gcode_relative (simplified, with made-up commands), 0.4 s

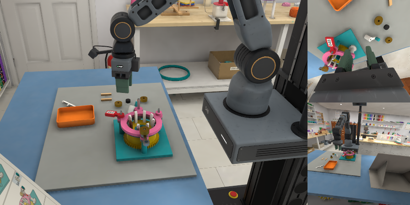R 478 -26 139, 0 0 -100, -28 -96 0, 38. Base. Camera 529 799 573, -15 -84 -52, -99 16 3

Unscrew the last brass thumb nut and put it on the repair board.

G91 G1 X-11.7 Y57.9 Z4.7 A-0.3 B-0.1 C-38.7 S37.9
